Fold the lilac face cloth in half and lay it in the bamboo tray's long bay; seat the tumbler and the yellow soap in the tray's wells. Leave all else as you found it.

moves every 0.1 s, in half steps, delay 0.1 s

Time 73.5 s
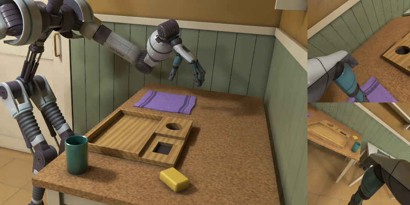C520 R356591470500600501587501451119t521486652i530630654m506630655e242572539 L541592585500600500413500549119t522514652i530370654m506370654e494596695

hold
B499499502
B498495508
B496490516
B493484525
B491479532
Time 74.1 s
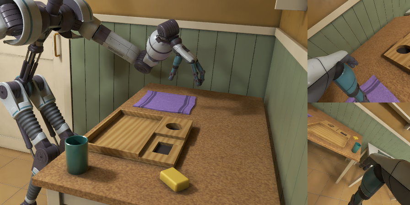C520 R358591470500600501588501453119t521486652i530630654m506630655e243572536 L541592588500600500412500547119t522514652i530370654m506370654e492596697

B489474539
B488470545
B487466551
B486463556
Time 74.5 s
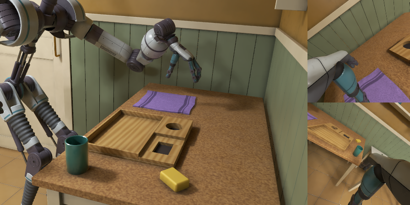C520 R369591465500600501593501462119t521486652i530630654m506630655e248572519 L539592602500600500408500538119t522514652i530370654m506370654e478596705

B485461559
B484460561
B484459562
B485459562
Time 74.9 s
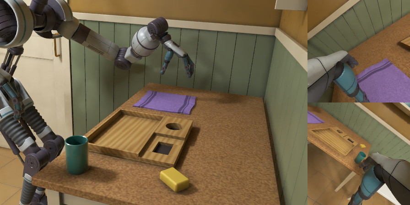C520 R387591460499600501598501478119t521486652i530630654m506630655e259572493 L532592622500600500403500523119t522514652i530370654m506370654e456596714

B485460560
B486462558
B486465554
B487468549
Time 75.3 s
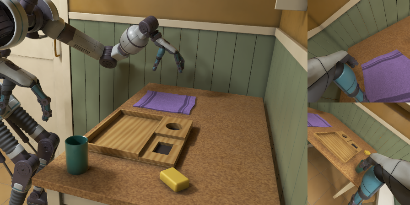C520 R407591457499600501600501495119t521486652i530630654m506630655e275572468 L522592642500600500400500506119t522514652i530370654m506370654e431596720

B488472543
B490476537
B492481530
B494486522
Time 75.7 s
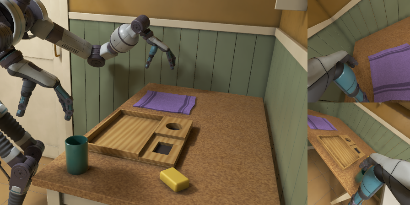C520 R421591458499600501600501507119t521486652i530630654m506630655e289572452 L512592656501600500400501493119t522514652i530370654m506370654e413596722

B497491514
hold
hold
hold
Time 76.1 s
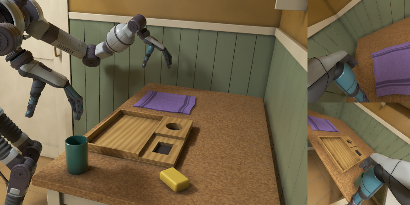C520 R427591459499600501599501512119t521486652i530630654m506630655e295572447 L509592661500600500401500488119t522514652i530370654m506370654e406596722

hold
hold
hold
hold
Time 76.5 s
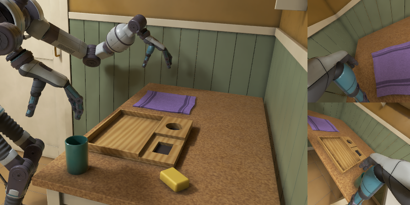C520 R427591459499600500599501512119t521486652i530630654m506630655e295572447 L509592661500600500401500489119t522514652i530370654m506370654e406596722

hold
R501500503
R507500511t500503501i500497501m500496500 L501500498t500497501i500503501m500504500
R515500522500502500500t500507501i500493501m500493500 L503502497500502500500t500493501i500507501m500507500
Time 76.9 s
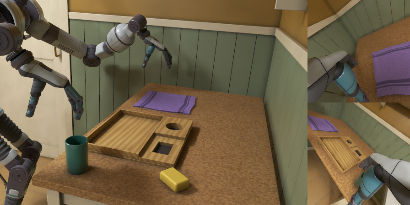C520 R427591459499600501599501512119t521486652i530630654m506630655e295572447 L509592661500600500401500489119t522513652i530370654m506370654e406596722

R531502545500504500500t500510501i500490501m500490500 L506506496500504500500t500490501i500510501m500510500
R545504565500506500500t500511500i500490500m500489500 L508508494500506500500t500489500i500510500m500511500
R555502583500508500500t500510500i500490500m500489500 L512510491500508500500t500490500i500510500m500511500
R561502592500508500500t500510500i500490500m500489500 L512510490500510500500t500490500i500510500m500511500
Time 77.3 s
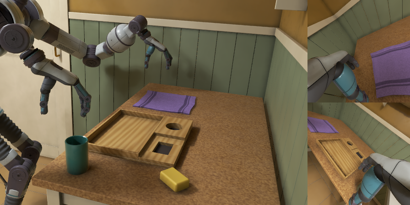C520 R434591469499600500600501509098t521499653i530617655m506618654e300570445 L510593660500600500400500492098t522501653i530383655m506382654e407596721

R564502595501508498500t500511500i500490500m500489500 L512512490500510500500t500490500i500510500m500511500
R564504595501508498500t500511500i500490500m500489500e592448469 L512512490500508500500t500489500i500510500m500511500
R564504595501510498500t500511500i500490500m500489500e599442472 L510512489500508500500t500488500i500511500m500511500
R561504596501508498500t500503500i500499500m500499500e608436477 L510510489498510499500t500497500i500501500m500501500
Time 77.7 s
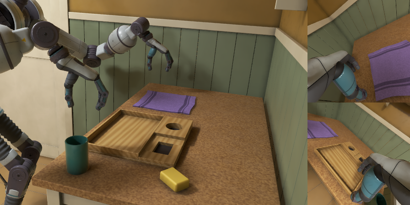C520 R447592488499600500600501502072t521512653i530604655m506604655e317562438 L513596658500600501400500498072t522489653i530396655m506396654e407596720

R563502597501508498500t501513499i500493499m500496499 L512510491498510499500t500487499i500507499m500504499
R561504596502508501500t500499500i500498500m500497500 L512512491500508500500t499500500i500502500m500502500
R564500595503508499500t500502500i500496500 L512508490500508500500t500498500i500504500m500504500
R564504595501508498500t500507500i500494500m500497500 L511510487500508500500t500493500i500506500m500503500
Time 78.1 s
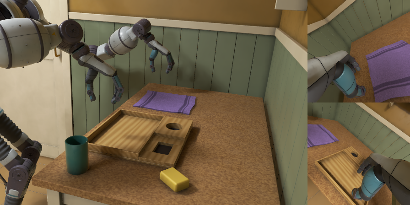C520 R460592507499600500600501496059t522519653i530598655m506599654e341548434 L515598656500600501400500504059t521481653i530402655m506401654e408597719

R562504594501510498500t501520497i500488498m500495499 L510510489498510499500t501481497i500512498m500506499
R562502594500510500500t499500500i500499500m500499500 L512510490498510499500t500499500i500501500m500501500
R561502596500508500500t499492501i500505501m500501501e636422542 L512510491498508499500t500508501i500495501
R563502597500508500500i500507501 L512510491500508500500i500493501
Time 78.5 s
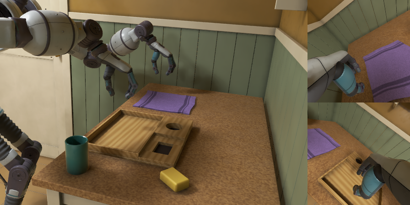C520 R472593526499600500599501489046t522527652i530592654m506595654e369530438 L517600653500600500401500511046t522473652i530408654m506405654e409597718

R564506595503508499500m500501500 L512510491500508500500i500497500
R564502593501508498500 L512510490500510500500
R562504594501508498500e618454580 L510510489500510500500m500499500
R561502596500510500500e614466585 L512510490499508497500
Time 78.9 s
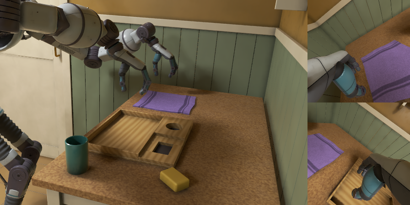C520 R484594543499600500599501484058t521519654i530597655m506597655e396516451 L519602651499600500401499516057t522481654i530403655m506403654e410597716

R562508594500510500500 L512512490499508497500
R562512592500508500500 L513516488500508500500
R559526589501506498500 L516520485500508500500
R558538587501506498500 L519526483500506500500
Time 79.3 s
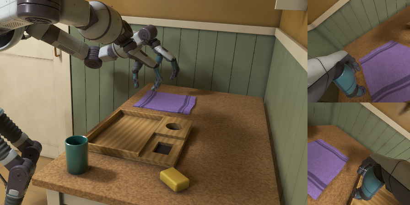C520 R498595564499600500597501477058t521519654i530597655m506597654e418510469 L522605649500600500403500523058t522481654i530403655m506403654e411597715

R554554581 L519532481500504500500
R551564576501502498500e568530582 L519536481
R543570564501502498500 L520538480498502499500
R533568550 L519536481
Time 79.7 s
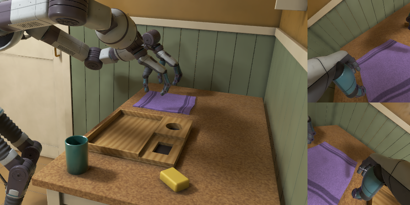C520 R509606581499600500597501474058t521519654i530597655m506597654e434511488 L526611645499600500403499525058t522481654i530403655m506403654e412598711

R522552533 L514526486
R514534520 L507516492
R506514508
L501502498
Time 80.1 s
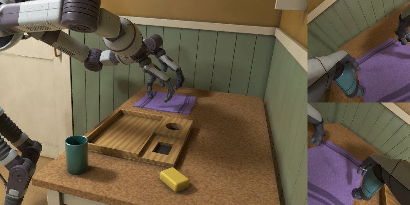C520 R514616587500600500597500474058t521519654i530597655m506597654e441517497 L529616643500600500403500526058t522481654i530403655m506403654e413600708

L500500500
hold
hold
hold
R500502500 L500502500
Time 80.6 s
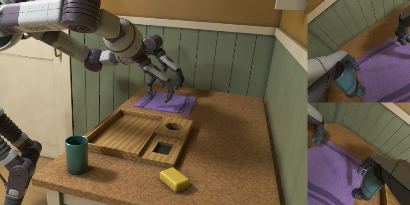C520 R514616587500600500597500474058t521519654i530597655m506597654e441517498 L529616643500600500403500526058t522481654i530403655m506403654e413600708

R504514495 L499514497503500499500
R507528492499500502500 L498526495
R510536489497500501500 L496536494503500499500
R510536489497500501500 L497532497503500499500
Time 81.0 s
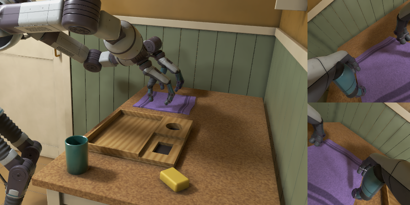C520 R515619586499600499597500474058t521519654i530597655m506597654e442518498 L529619642500600501403500526058t522481654i530403655m506403654e412601707

R506526494 L498524499
R503514497 L498512499
R500506500 L498508499
R498506499 L500506500
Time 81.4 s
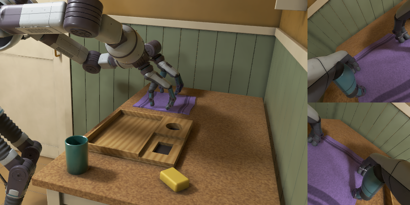C520 R516624585499600498597500474058t521519654i530597655m506597654e442521499 L528624642501600502403500526058t522481654i530403655m506403654e410603707

R500506500 L500506500
R500506500 L500506500
R500508500 L500508500
R500508500 L502506501
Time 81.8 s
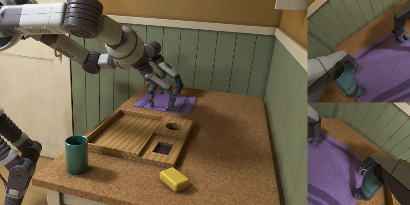C520 R516625585499600498597500474058t521519654i530597655m506597654e443521499 L528625642501600502403500526058t522481654i530403655m506403654e410604707

L500504500
hold
Rm500501500
Rt501500499 Lt499500499
hold
Ri501501500 L502504501
Rm500501501 L502506501m500501501
R500508500
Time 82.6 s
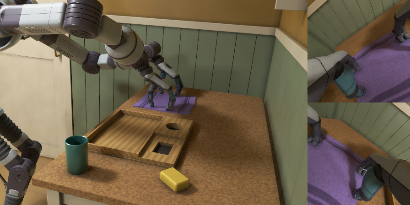C520 R516625585500600498597500474058t521518653i530597654m506597654e443522499 L528625642501600502403501526058t521481653i530403655m506402654e410604707

L502506501
Ri500501500
Lt500500501i501500500
Rt500501501
Lm499500500
Rm499502500
Rt500502500i500499500m500499500 Lt500498500i500501500m500503500
Rt500505500i500496500m500495500 L502508501t500495500i500505500m500506500
hold
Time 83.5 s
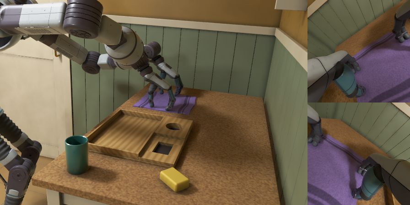C520 R516626585500600498597500474058t521519654i530597654m506597654e443522499 L528625642501600502403501526058t521481654i530403655m505403655e410604707

Rt500505500i500495500m500495500 Lm500506500
Rt500505500m500494500 Lt500499499i500505500m500506499
Ri500495500 Li499505500m500507499
Rt500505499i500495500m500494499 Li499505500
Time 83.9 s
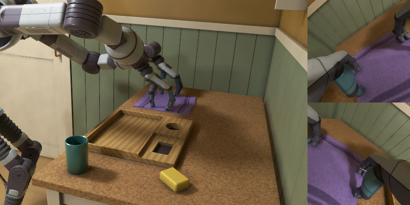C520 R516626585500600498597499474051t521522654i530594654m506594655e443522499 L528625642501600502403501526054t522481654i530406655m505408655e410604707

Rt500506499m500499499 Lt500499500i500506500m500505500
Ri500495500 Li500503500m500505500
Rt500504500i500495500 Li500501499m500505500
R498510499t500504500i500499500 Lm500506499
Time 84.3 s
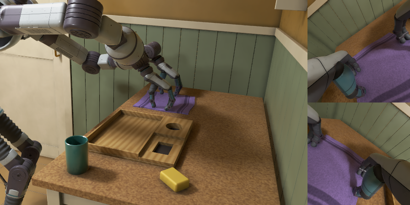C520 R516626585500600498597499474045t521526653i530592655m506592654e443522499 L529625641501600501403501526052t521483653i530408655m505413655e410604707

Rt500504500 Lm500506499
R498508499t500505500 Li500500501m500506499
Li500499500m500506500
Rt500505500 L499508502
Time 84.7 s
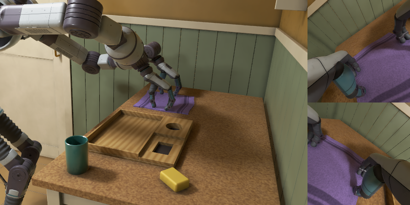C520 R516626585500600498597499474044t521528653i530593655m506592654e443522499 L528625642501600502403501526049t521482653i530407655m505418655e410604707

Rt500505500 Lt500497500i500502500m500501500
Rt500506500 Lt500491499i500506499m501503498
Rt500506499 Lt501485499i500510499m501505498
Ri500496499m500499500 Lt501481497i500512498m501507497
Rt501511497i500491498m500496499 Lt501483497i500510498m500507498
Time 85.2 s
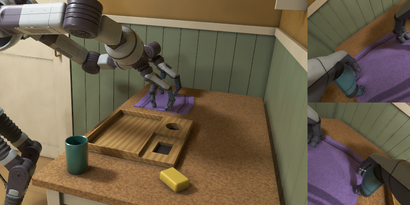C520 R516625585500600498597500474042t521531654i530593655m506592654e443522499 L528626642501600502403501526042t521477653i530411654m506420654e410604707

Rt501516496i500488498m500494499 Lt501486498i500509499m500507499
Rt501515496i500489498 Li500507499
R497508501 Lt500493499i500507499m500505499
Rt500506498i500494499m500496499 Lt500493499i500508499m500506499
